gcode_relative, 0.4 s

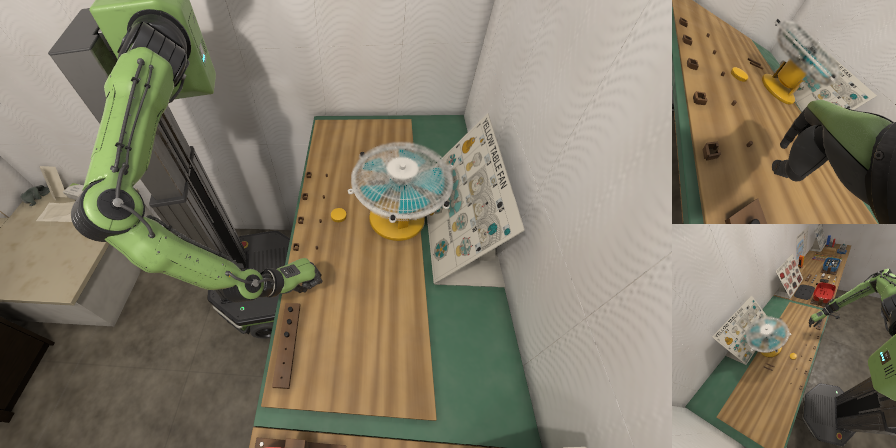R 300 -477 73, 24 3 -97, 85 48 22, 11, tips 15 28 124, 15 65 125, 6 43 74, -10 40 66. Base. Camera 362 -919 887, 4 61 -79, 99 -15 -7

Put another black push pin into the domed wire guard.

G91 G1 X-48.5 Y-74.6 Z-2.4 A1.6 B5.6 C-6.1 S11.0
